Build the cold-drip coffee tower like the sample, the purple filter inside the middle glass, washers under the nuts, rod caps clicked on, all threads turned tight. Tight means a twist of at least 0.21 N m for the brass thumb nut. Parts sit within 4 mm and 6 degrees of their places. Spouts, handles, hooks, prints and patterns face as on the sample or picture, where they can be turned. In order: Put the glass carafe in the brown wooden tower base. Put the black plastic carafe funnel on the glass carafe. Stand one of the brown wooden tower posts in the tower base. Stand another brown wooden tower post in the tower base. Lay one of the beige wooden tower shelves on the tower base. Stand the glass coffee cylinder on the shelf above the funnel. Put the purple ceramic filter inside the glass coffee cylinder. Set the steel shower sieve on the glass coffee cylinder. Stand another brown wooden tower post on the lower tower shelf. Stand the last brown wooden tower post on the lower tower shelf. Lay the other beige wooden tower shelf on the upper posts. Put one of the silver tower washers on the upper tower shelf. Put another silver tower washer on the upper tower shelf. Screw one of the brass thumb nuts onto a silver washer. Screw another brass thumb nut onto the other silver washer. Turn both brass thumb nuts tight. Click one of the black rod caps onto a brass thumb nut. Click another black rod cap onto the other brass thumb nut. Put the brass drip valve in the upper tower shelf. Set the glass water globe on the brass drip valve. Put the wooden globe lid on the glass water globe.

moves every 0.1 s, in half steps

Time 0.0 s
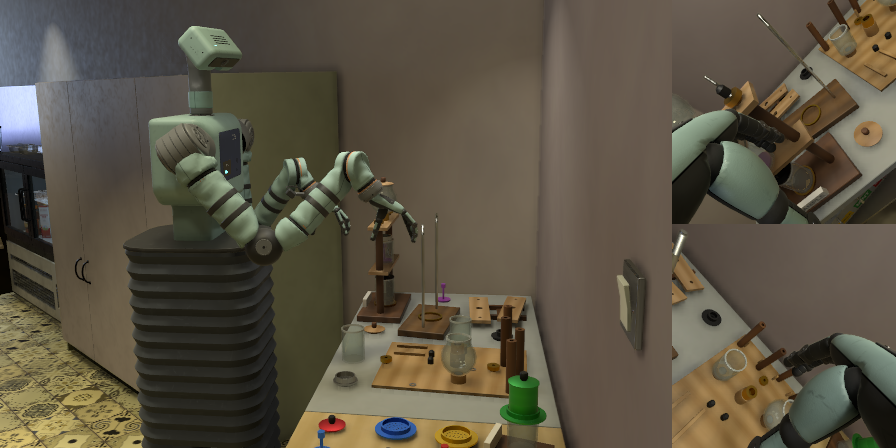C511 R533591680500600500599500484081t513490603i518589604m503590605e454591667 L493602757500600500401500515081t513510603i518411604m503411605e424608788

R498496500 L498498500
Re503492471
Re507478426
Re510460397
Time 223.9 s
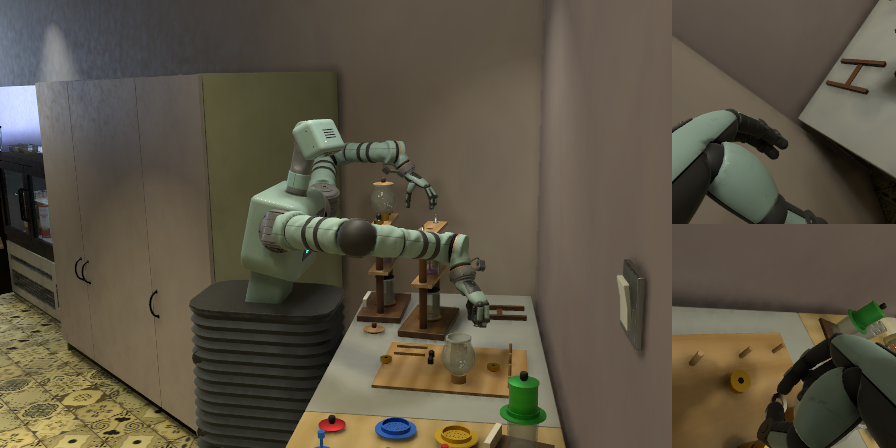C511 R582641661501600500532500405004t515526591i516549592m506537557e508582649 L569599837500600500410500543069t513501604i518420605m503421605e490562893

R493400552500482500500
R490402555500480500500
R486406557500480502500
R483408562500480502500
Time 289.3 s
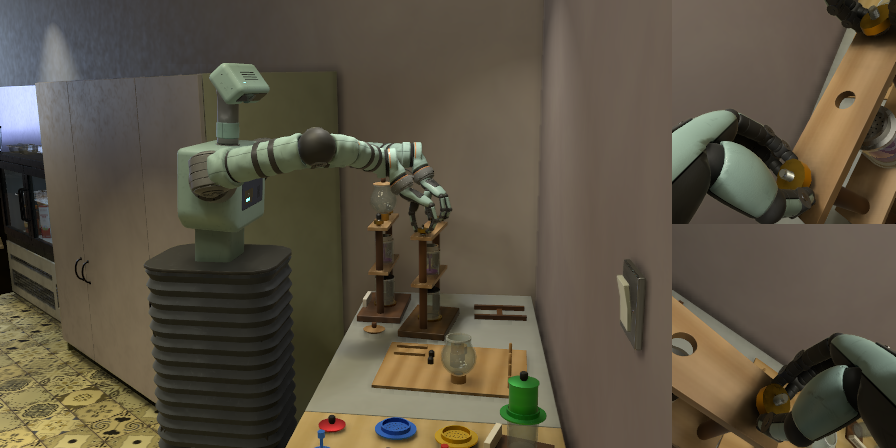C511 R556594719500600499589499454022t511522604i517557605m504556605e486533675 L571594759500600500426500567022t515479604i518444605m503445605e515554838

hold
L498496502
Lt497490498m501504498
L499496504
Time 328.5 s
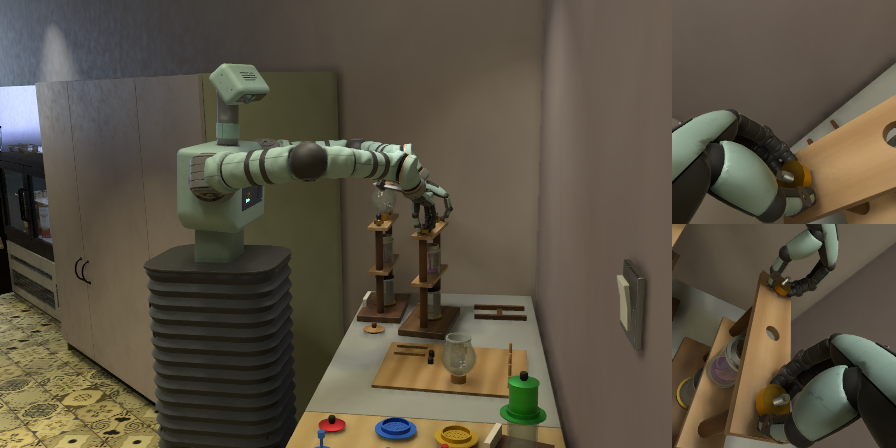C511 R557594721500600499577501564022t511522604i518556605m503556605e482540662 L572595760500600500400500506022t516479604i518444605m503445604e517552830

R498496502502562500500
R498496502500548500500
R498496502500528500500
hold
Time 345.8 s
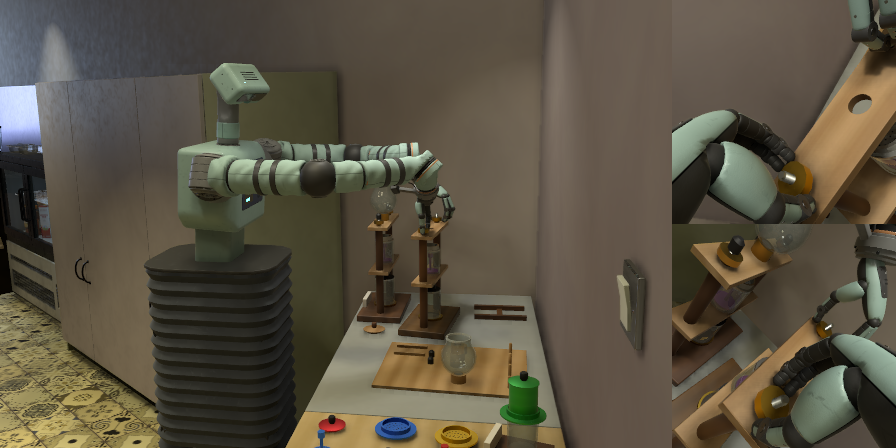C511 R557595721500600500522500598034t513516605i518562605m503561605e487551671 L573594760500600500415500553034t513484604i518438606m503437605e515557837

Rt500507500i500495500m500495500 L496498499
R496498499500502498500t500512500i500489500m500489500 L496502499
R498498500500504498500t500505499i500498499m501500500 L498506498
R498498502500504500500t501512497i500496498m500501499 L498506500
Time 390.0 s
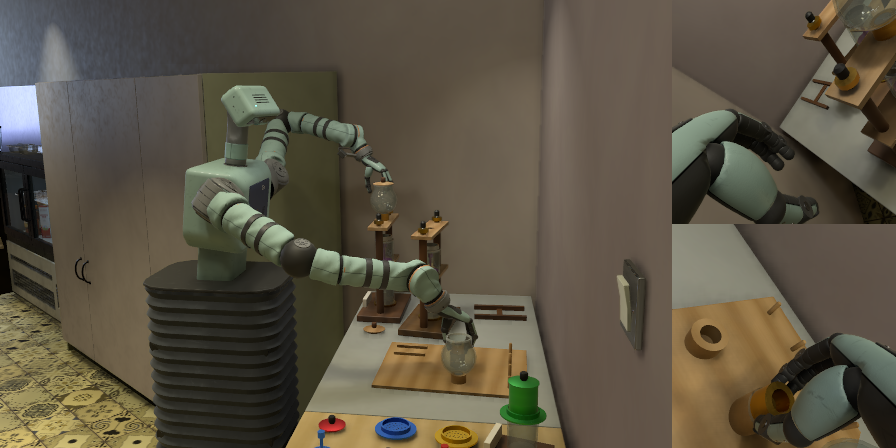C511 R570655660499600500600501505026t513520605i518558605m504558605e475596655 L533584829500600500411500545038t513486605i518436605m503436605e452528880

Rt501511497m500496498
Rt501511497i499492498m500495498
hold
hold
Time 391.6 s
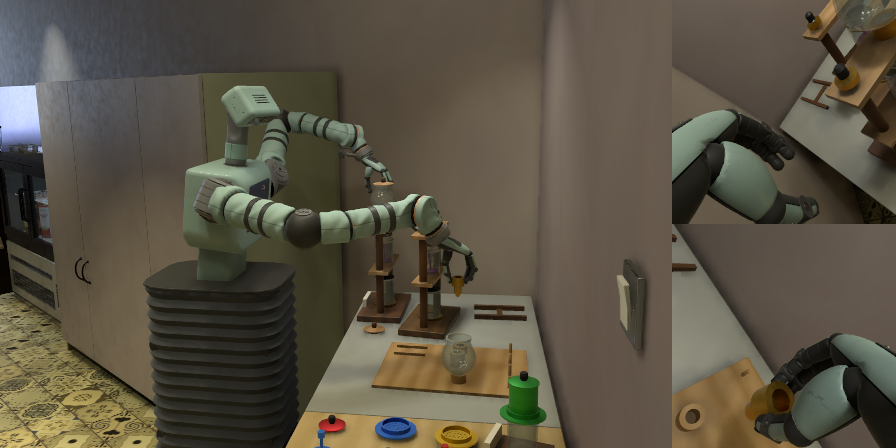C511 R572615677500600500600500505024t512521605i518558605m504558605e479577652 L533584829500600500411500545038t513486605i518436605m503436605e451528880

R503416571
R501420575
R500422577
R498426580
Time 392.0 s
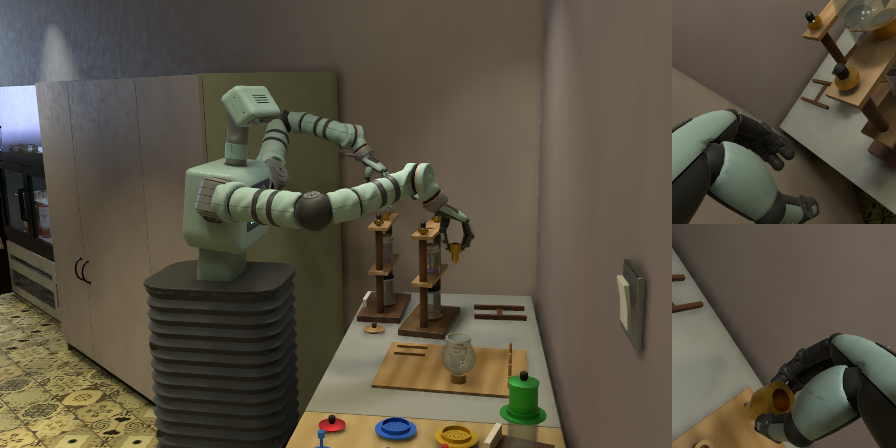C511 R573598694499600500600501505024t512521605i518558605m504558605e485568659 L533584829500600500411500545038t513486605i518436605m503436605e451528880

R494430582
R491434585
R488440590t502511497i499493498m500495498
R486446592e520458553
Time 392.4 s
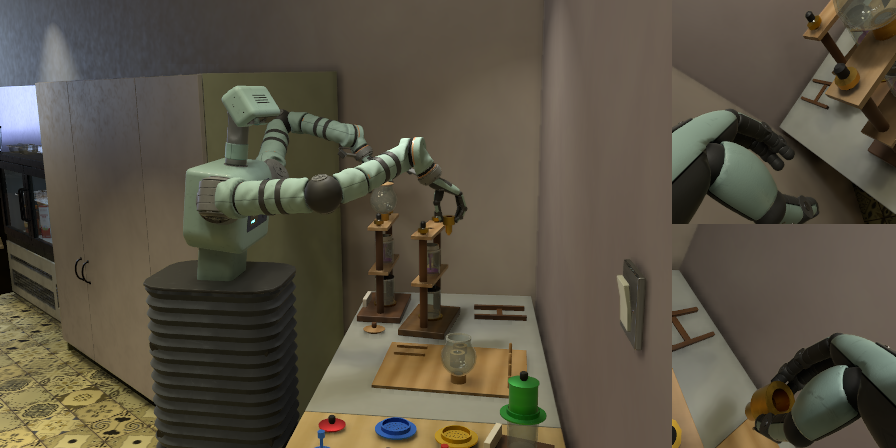C511 R572585710499600500600501505024t512521605i518558605m504558605e490559669 L533584829500600500411500545038t513486605i518436605m503436605e451528880

R480454595
R476464594
R474482582
R476498567
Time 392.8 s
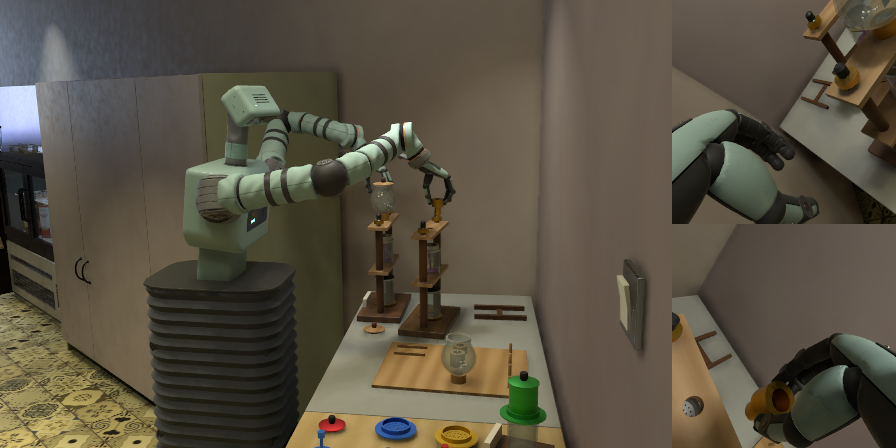C511 R567577733499600500600501505024t513520604i518558605m503557605e493552680 L533584829500600500411500545038t513486605i518436605m503436605e452528880

R478514549
R483526531
R488530514
R494528503
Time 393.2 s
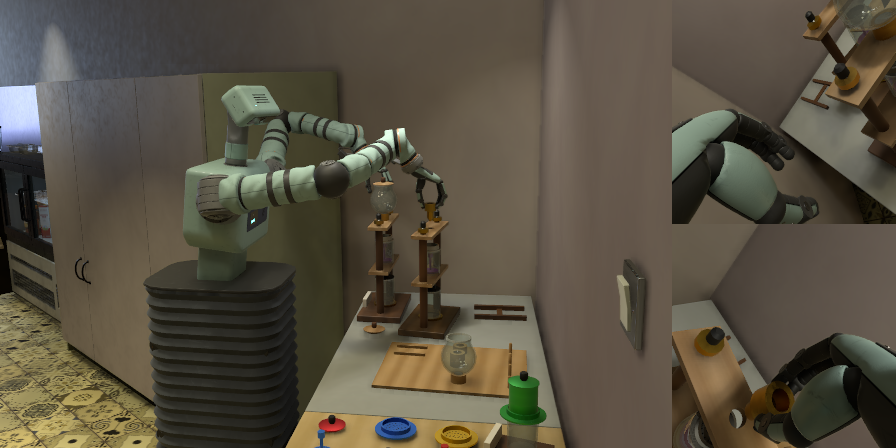C511 R564583741500600500600501505024t513520604i518558605m503557605e494554683 L533584829500600500411500545038t513486605i518436605m503436605e452528880

R498516498
hold
hold
hold
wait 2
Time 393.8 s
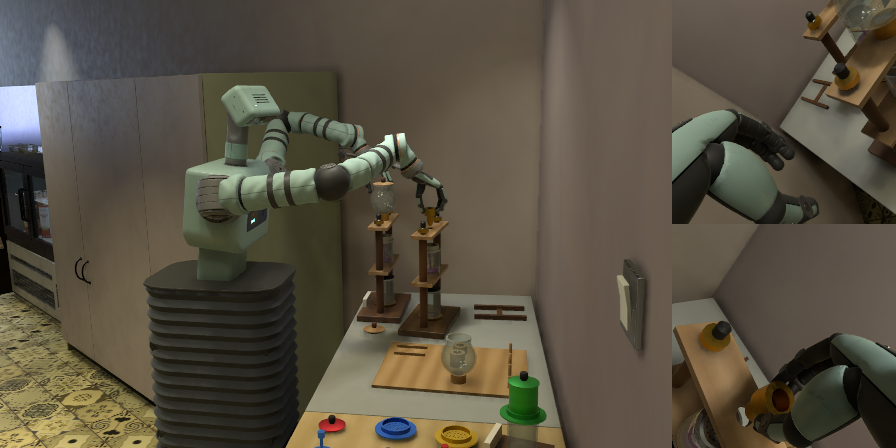C511 R564585741499600500600501505024t513520604i518558605m503557605e495556682 L533584829500600500411500545038t513486605i518436605m503436605e452528880

R495496495
hold
hold
R498496498
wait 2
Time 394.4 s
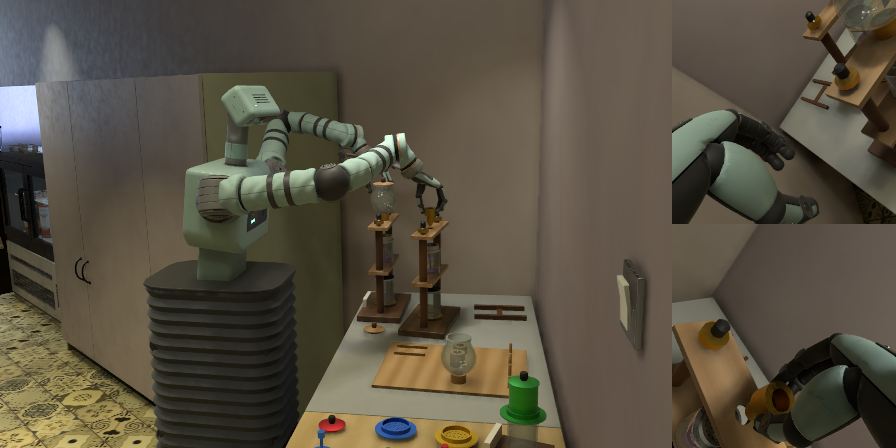C511 R564585741499600500600501505024t513520604i518558605m503557605e495556682 L533584829500600500411500545038t513486605i518436605m503436605e452528880

R498504498
R500514498
R500518498
R498518498
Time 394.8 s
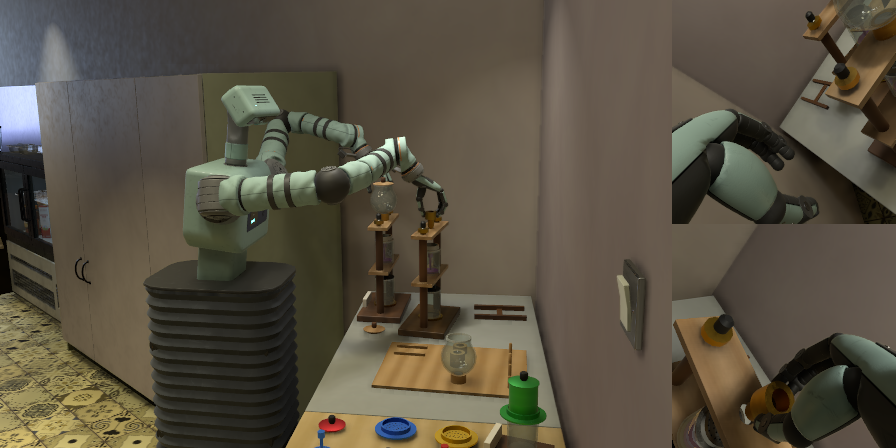C511 R565588741499600500600501505024t513520604i518558605m503557605e495558682 L533584829500600500411500545038t513486605i518436605m503436605e452528880

R496520499t500512497m500496499
R496520499
R496518499
R498514498
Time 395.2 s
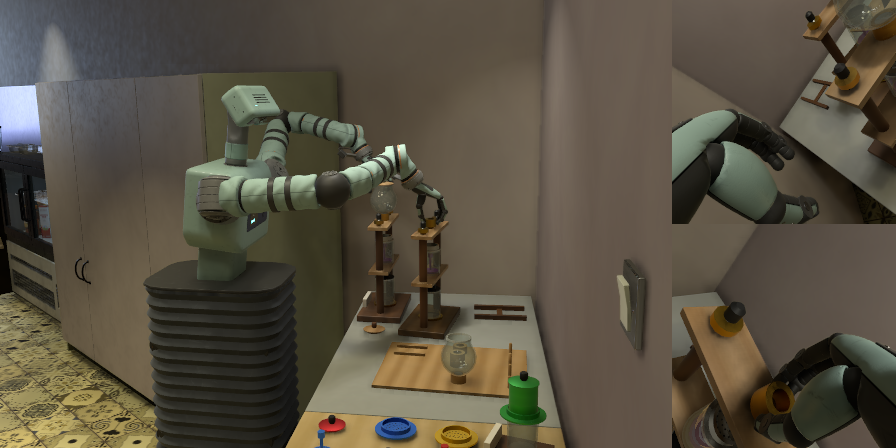C511 R564593741499600500600501505024t513521604i518558605m503557605e495560681 L533584829500600500411500545038t513486605i518436605m503436605e452528880

R498506498
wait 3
Rt500506499i500496499m500498499
R498496498t500501500i500500501m500499500
R498494498t500499500i500501500m500501500
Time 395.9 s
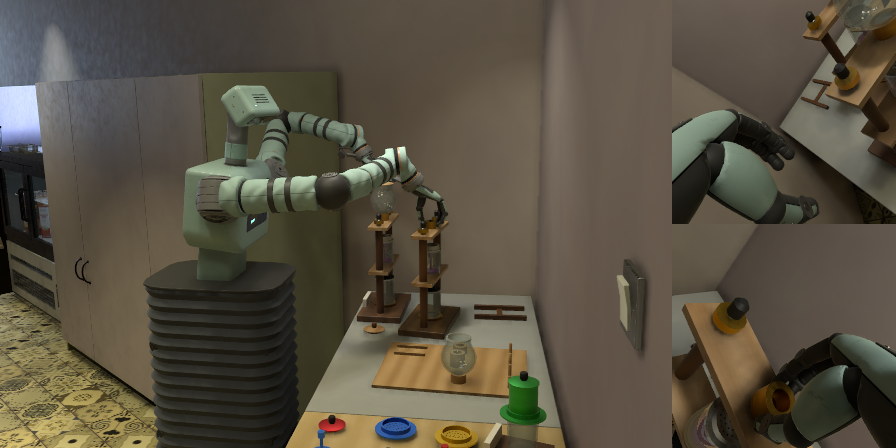C511 R565594741499600500600501505026t512520605i518558605m503557605e495561681 L533584829500600500411500545038t513486605i518436605m503436605e452528880

R498492498t500499500i500502500m500502500
R496478499t500498500m500503500
R496462499t500497500i500503500m500503500
R497450494t500492500i500508500m500509500
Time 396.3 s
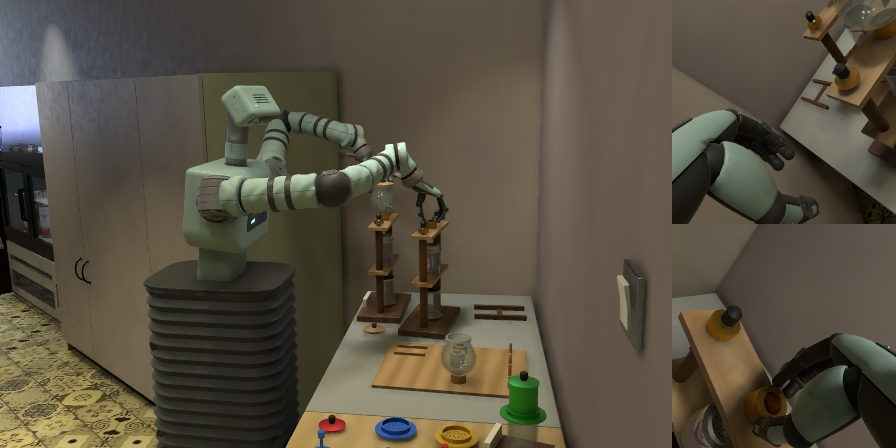C511 R565590741499600500600501505031t512518605i518561605m503560605e495559682 L533584829500600500411500545038t513486605i518436605m503436605e452528880

R499446486500502500500t500487500i500514500m500513500
R503452471t500484500i500518500m500517500
R504462455500502498500t500485500i500516500m500515500
R506476432500504498500i500508500
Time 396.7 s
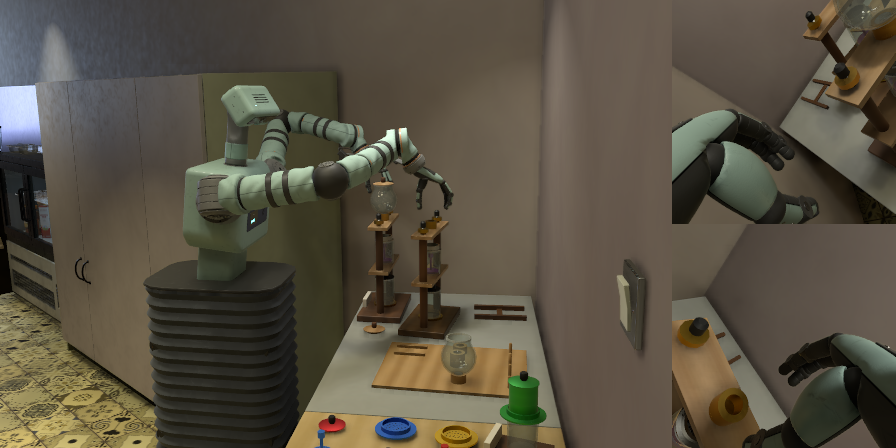C511 R566580735500600500600500504065t512501605i518580606m503578606e494554679 L533584829500600500411500545038t513486605i518436605m503436605e452528880

R508488411500504500500i500503500
R508502399500504500500
R505512393500504500500
R503520392
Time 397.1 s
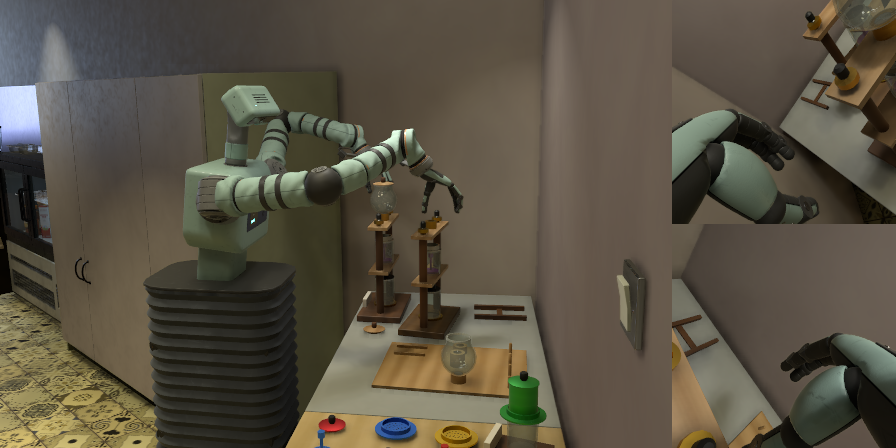C511 R568580717500600500600500501074t512496605i518583605m503582605e489556667 L533584829500600500411500545038t513486605i518436605m503436605e452528880

R501524392500504500500
R499528394
R500532396500504500500
R498536397
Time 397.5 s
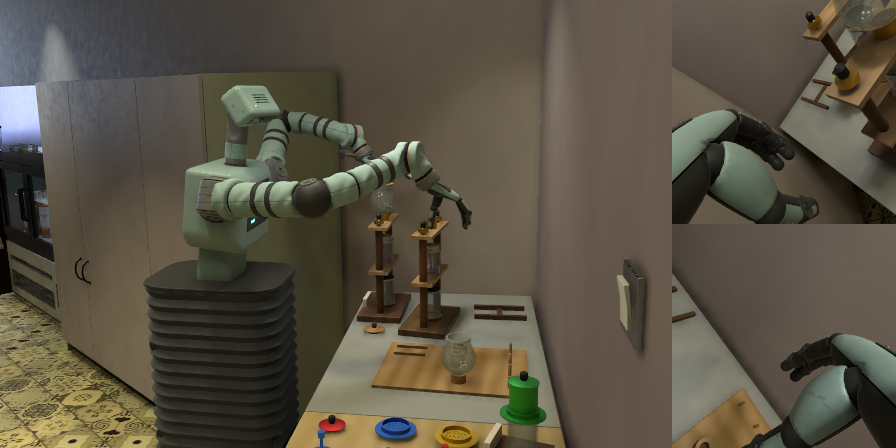C511 R569588691500600501600500498074t512496605i518583605m503582605e483562656 L533584829500600500411500545038t513486605i518436605m503436605e451528880

R496538397498504500500
R494542397
R493544402500504498500
R491548404
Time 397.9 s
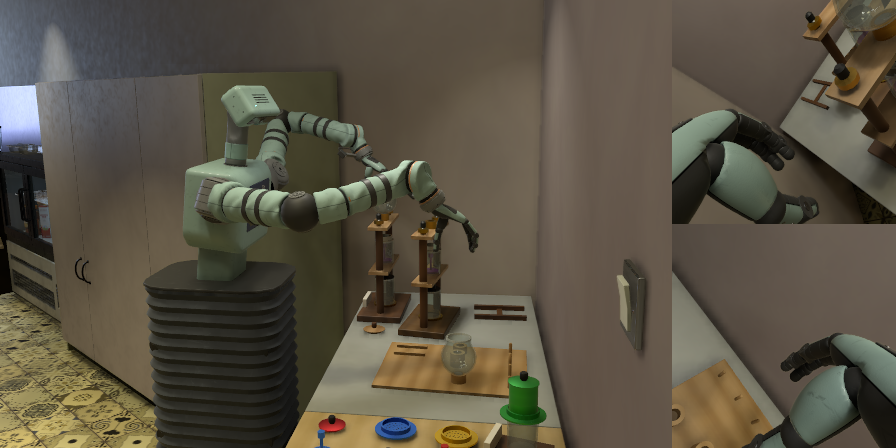C511 R569597669500600500600500496074t512496605i518583605m503582605e476568648 L533584829500600500411500545038t513486605i518436605m503436605e452528880

R491552406500502500500
R490556408500504500500
R489562415
R488570423498502500500
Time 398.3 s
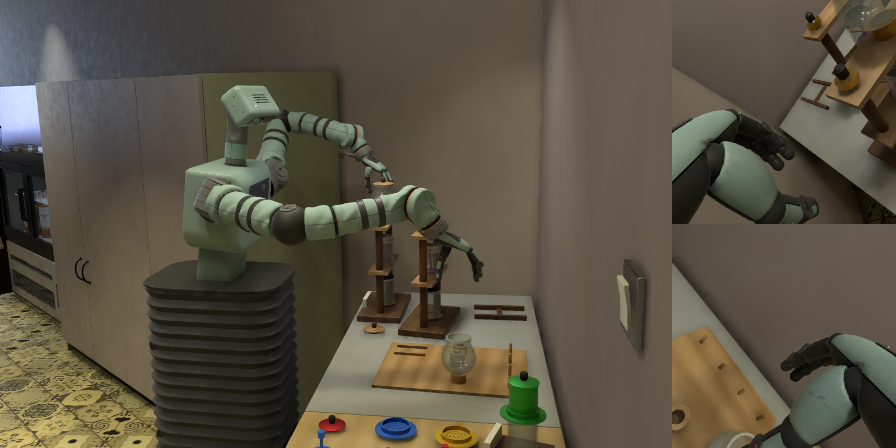C511 R567611649500600501600500494074t512496605i518583605m503582605e471575643 L533584829500600500411500545038t513486605i518436605m503436605e452528880

R490576431498502500500
R491576449
R492568469500502498500
R496552487e501520506
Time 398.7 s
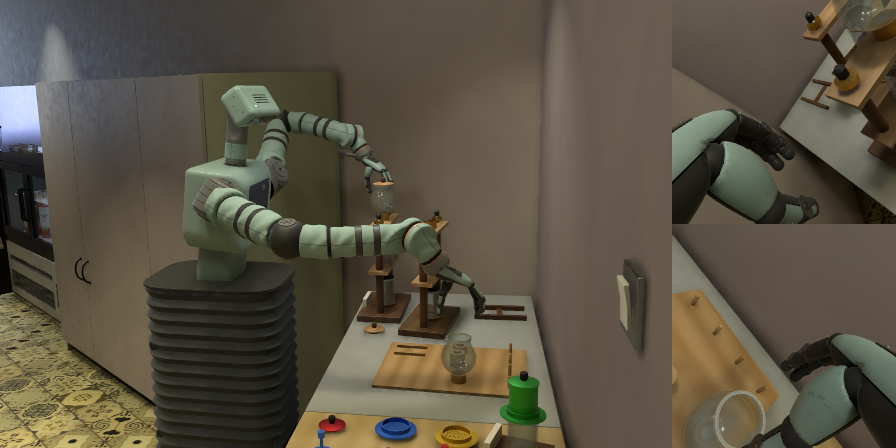C511 R566627637500600500600500492074t512496605i518583605m503582605e470582644 L533584829500600500411500545038t513486605i518436605m503436605e452528880

R497536496
R498518500
hold
hold
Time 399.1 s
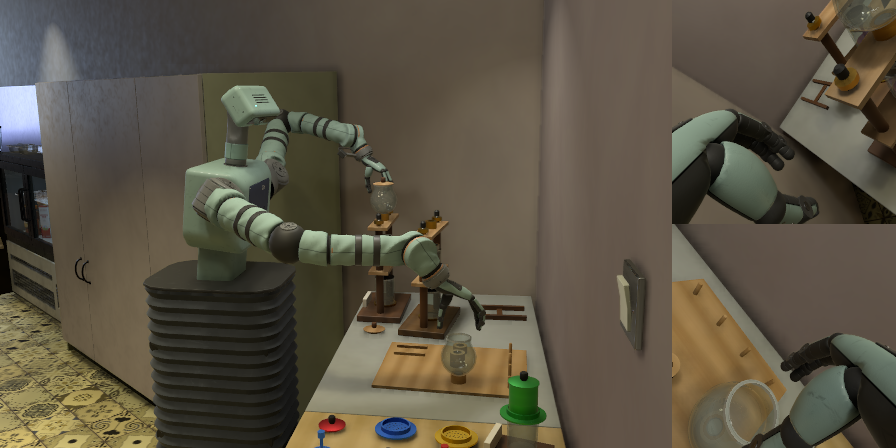C511 R566633636500600500600500492074t512496605i518583605m503582605e470584644 L533584829500600500411500545038t513486605i518436605m503436605e452528880

hold
hold
hold
R496496503
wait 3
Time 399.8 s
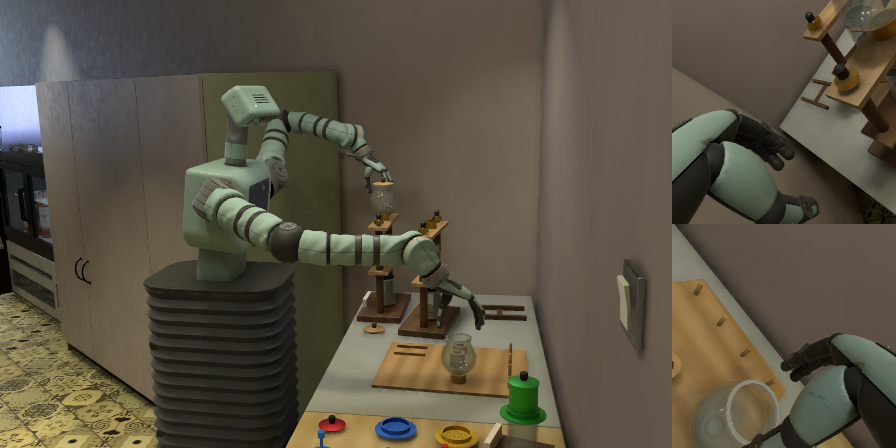C511 R566633637500600500600500492074t512496605i518583605m503582605e470584644 L533584829500600500411500545038t513486605i518436605m503436605e452528880

R498510500
R500522500
R498530500
R498530502
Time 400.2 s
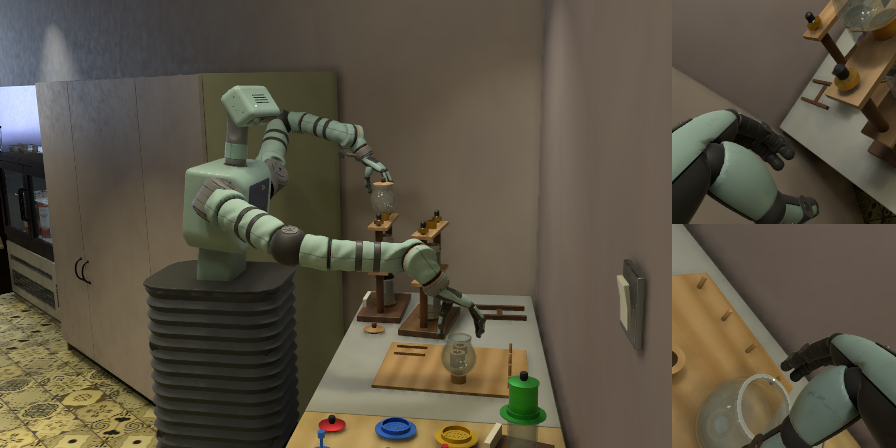C511 R566638637500600500600500492074t512496605i518583605m503582605e470586645 L533584829500600500411500545038t513486605i518436605m503436605e452528880

R498524500
R496514501500502500500
R496506501
hold
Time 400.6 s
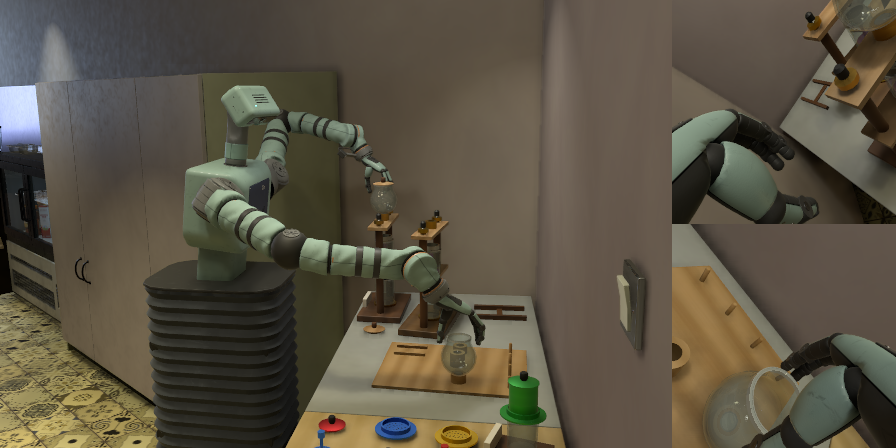C511 R566642636500600500600500491074t512496605i518583605m503582605e470588646 L533584829500600500411500545038t513486605i518436605m503436605e452528880

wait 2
Rt500504500i500496500m501495500
hold
Ri500496500m500495500
Rt500503500i500496500m500495500
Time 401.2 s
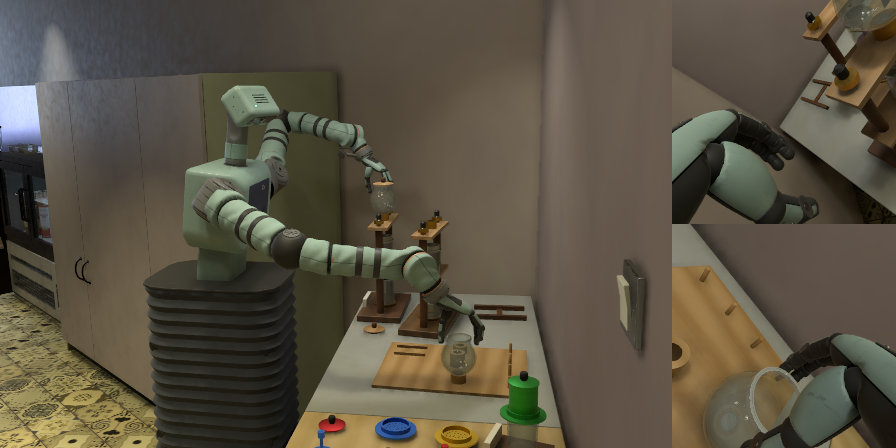C511 R566642637500600500600500491065t512500605i518579606m504578605e471588646 L533584829500600500411500545038t513486605i518436605m503436605e452528880

Rt500503500i500496500m500495500
Rt500503500i500496500m500495500
Rt500503500i500496500m500495500
Rt500503500i500496500m500495500
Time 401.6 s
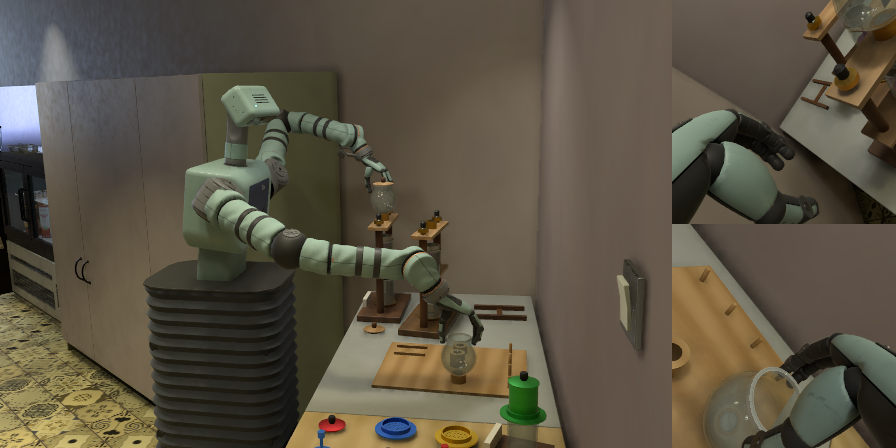C511 R566642637500600500600500491057t512503605i518574606m504572605e471588646 L533584829500600500411500545038t513486605i518436605m503436605e452528880

Rt500503500i500496500m500495500
Rt500499500i500496500m500500499
Ri500496500m500501500
Rt500504500i500499500m500498500
Rt501513500i500495500m500495500
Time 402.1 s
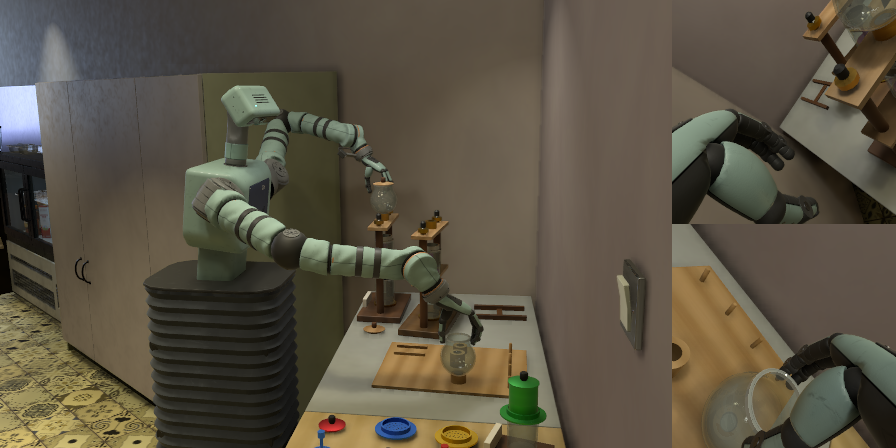C511 R566642637500600500600500491054t512503605i518570606m504570605e471588646 L533584829500600500411500545038t513486605i518436605m503436605e452528880

Rt501519499i500491499m500493499
Rt501518499i500490499
Rt501518498i499488498m500492498
hold
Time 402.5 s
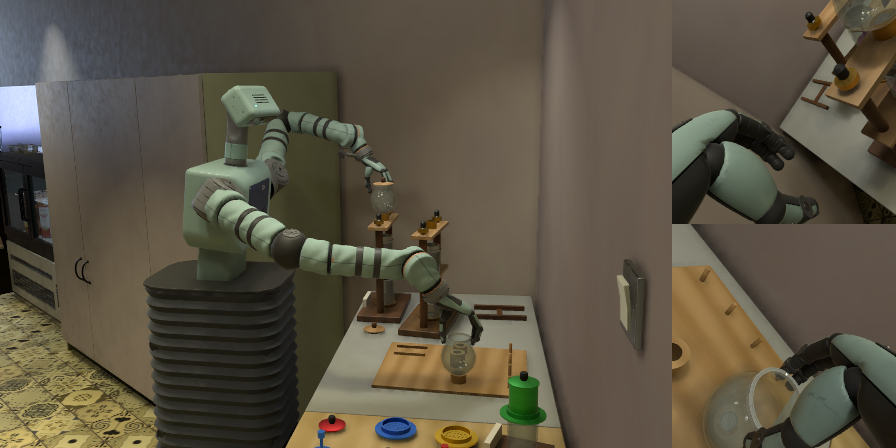C511 R566642636500600500600500491051t513506605i518569605m503569605e471588646 L533584829500600500411500545038t513486605i518436605m503436605e452528880

Ri499489499
hold
R498488500
R498476500
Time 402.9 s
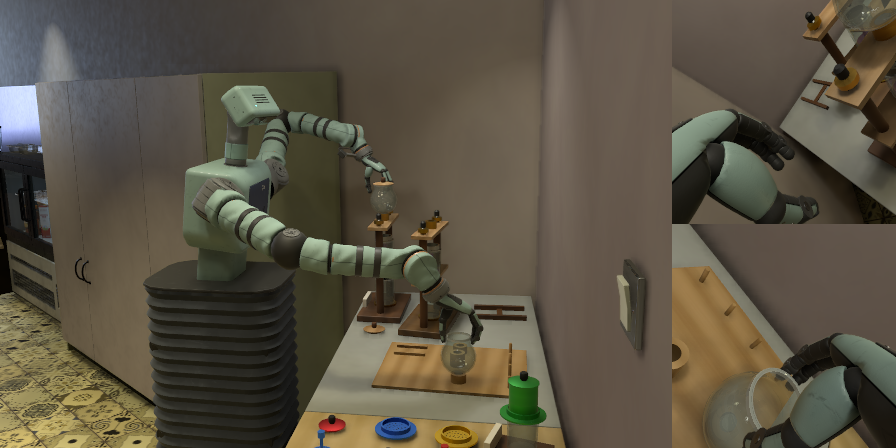C511 R566641636500600500600500491051t513506605i518569605m503568605e471588646 L533584829500600500411500545038t513486605i518436605m503436605e452528880

R498458502
R499444504
R501428514
R505412530
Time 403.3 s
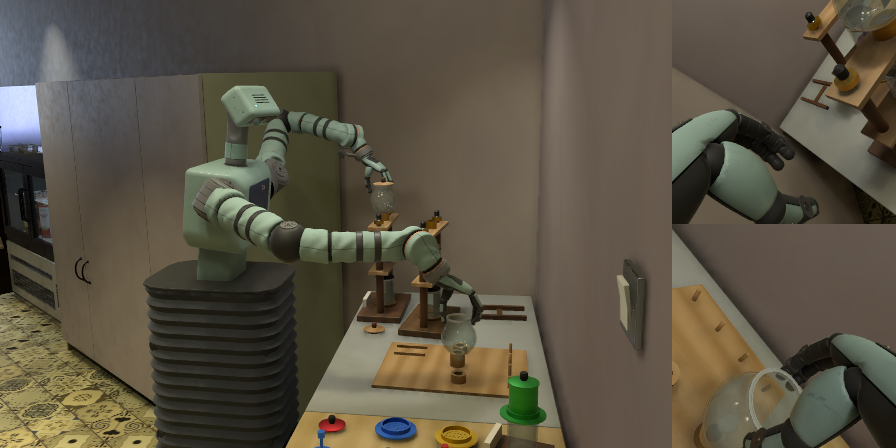C511 R567628639500600500600500491051t513506605i518569605m503568605e470583644 L533583829500600500411500545038t513486605i518436605m503436605e451528880

R509406541t499518498
R512408555
R513410563
R512414567
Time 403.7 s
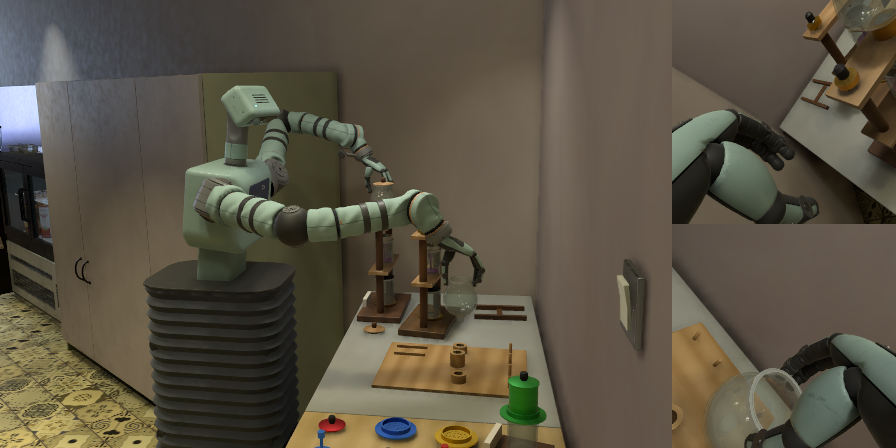C511 R570609651500600500600500491051t512505604i518569605m503569605e473575645 L533584829500600500411500545038t513486605i518436605m503436605e452528880

R511416573e526456522
R509420576500502500500e529454525
R508422578
R504426581
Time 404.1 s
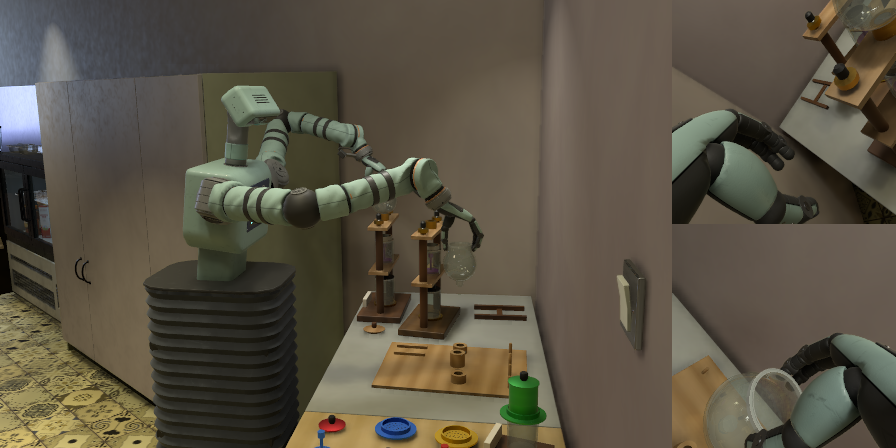C511 R572592668500600500600500490051t512505604i518569605m503569605e478565650 L533584829500600500411500545038t513486605i518436605m503436605e452528880

R505426584
R503430585
R499432587
R497432588t502519499
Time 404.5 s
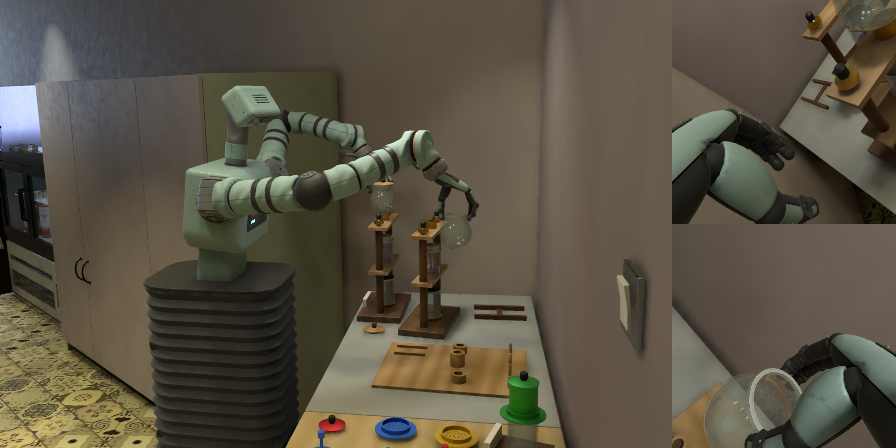C511 R573577687500600500600500490051t512505604i518569605m503569605e484557658 L533584829500600500411500545038t513486605i518436605m503436605e451528880

R497434588
R494438589
R492442591
R490444591500498500500
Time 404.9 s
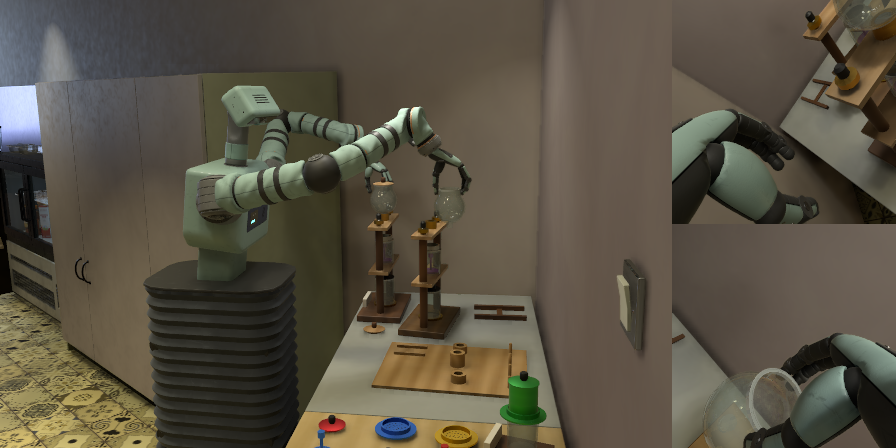C511 R572565707500600500600500490051t513506605i518569605m503568605e489548670 L533584829500600500411500545038t513486605i518436605m503436605e451528880

R486446594
R482450595
R480460593
R479470589
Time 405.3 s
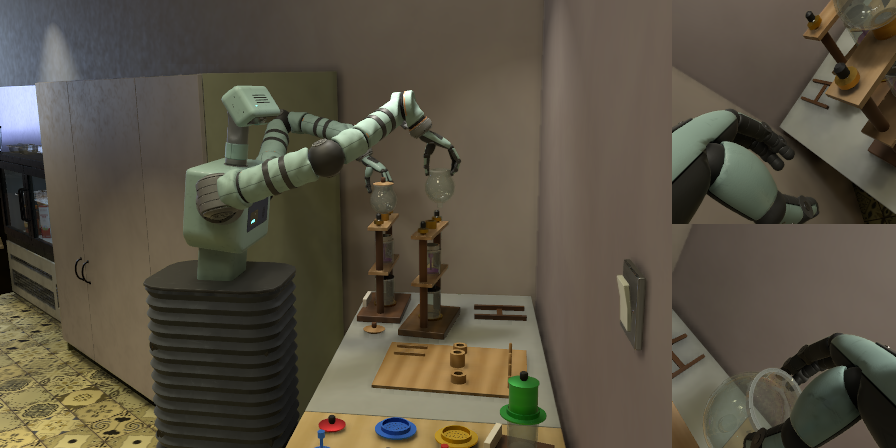C511 R569556728500600499600500491051t513506605i518569605m503568605e492541684 L533584829500600500411500545038t513486605i518436605m503436605e451528880

R479482577
R480498560
R485516539502498500500
R490528522
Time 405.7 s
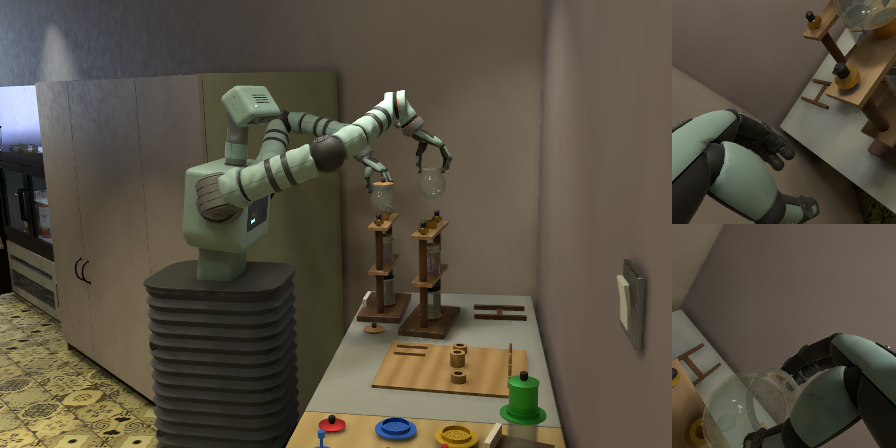C511 R565557740500600500600500492051t513506605i518569605m503568605e493539692 L533584829500600500411500545038t513486605i518436605m503436605e452528880

R494536509t500519498m501493499
R494534501
R496522499
R496508499
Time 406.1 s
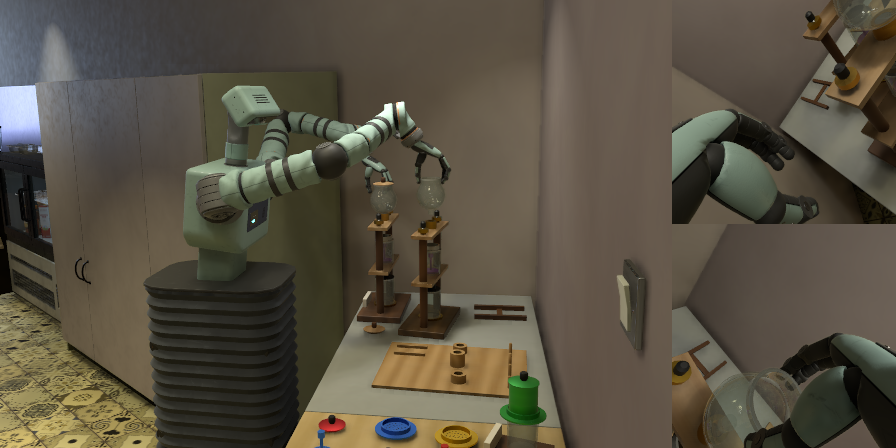C511 R565564741500600500600500492051t512506605i518569605m504569605e494543690 L533584829500600500411500545038t513486605i518436605m503436605e452528880

hold
hold
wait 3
R497496494
hold
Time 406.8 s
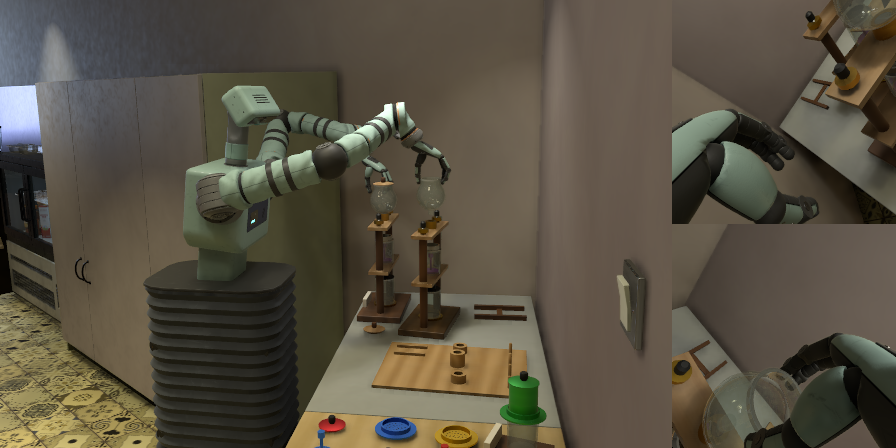C511 R565564741500600500600500492051t512506605i518569605m504569605e494543690 L533584829500600500411500545038t513486605i518436605m503436605e452528880

R495496497
hold
hold
R496502499
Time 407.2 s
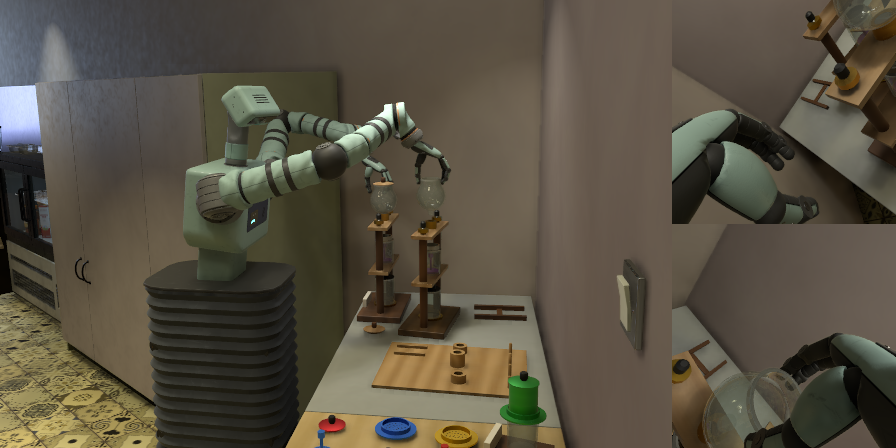C511 R565564741500600500600500492051t512506605i518569605m504569605e494543690 L533584829500600500411500545038t513486605i518436605m503436605e452528880

R493508497
R495510497
R497510496
R496506499
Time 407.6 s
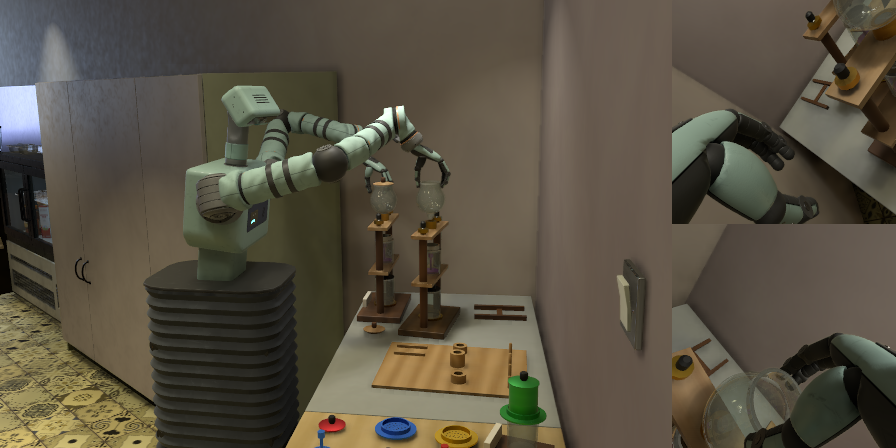C511 R565567741500600500600500492051t512506605i518569605m504569605e494545688 L533584829500600500411500545038t513486605i518436605m503436605e452528880

R496502499
hold
hold
hold
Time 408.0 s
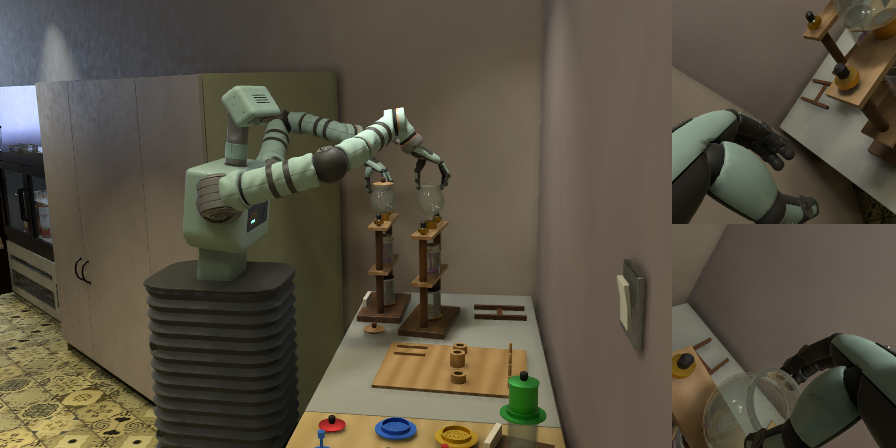C511 R565568741500600500600500492051t512506605i518569605m504569605e494545688 L533584829500600500411500545038t513486605i518436605m503436605e452528880

hold
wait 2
R498498498
R498500498
R496502499
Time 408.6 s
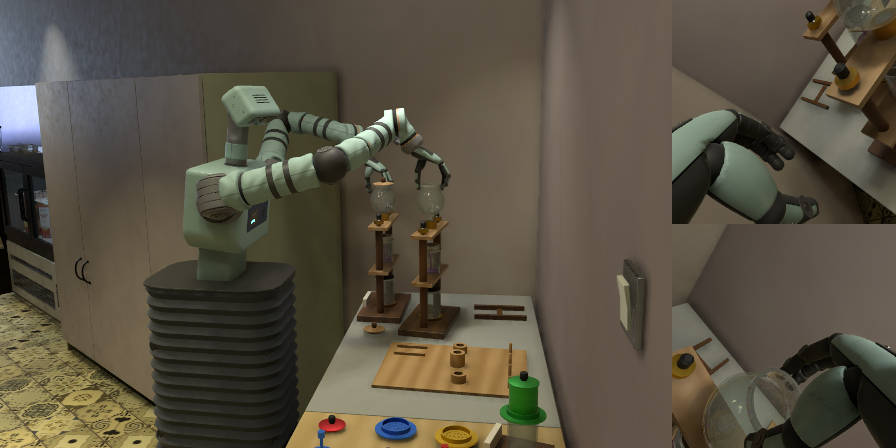C511 R565568741500600500600500492051t512506605i518569605m504569605e494546688 L533584829500600500411500545038t513486605i518436605m503436605e452528880

R496504499
R497504496
R497502496
hold
